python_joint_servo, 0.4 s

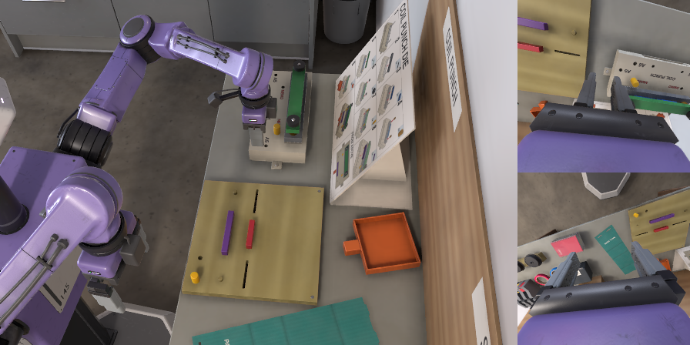R joints 159 29 71 89 96 138 -172, 346 -101 354, 0 1 -100, 1 100 1, 94. L joints 156 75 42 108 -27 -126 80, 429 391 128, 0 0 -100, -12 99 0, 30. Torso joints 725. Base. Camera 678 -423 1148, -18 56 -81, 97 23 -6
right.servo_j([2.767, 0.508, 1.237, 1.556, 1.682, 2.409, -3.005])
right.gripper.move(0.094)
left.servo_j([2.718, 1.310, 0.730, 1.892, -0.474, -2.203, 1.390])
left.gripper.move(0.030)
torso.move(0.725)
base.move(0.000, 0.000, 0.000)

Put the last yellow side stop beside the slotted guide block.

right.servo_j([2.766, 0.509, 1.238, 1.559, 1.683, 2.407, -3.002])
left.servo_j([2.631, 1.120, 0.823, 2.128, -0.480, -1.918, 1.578])
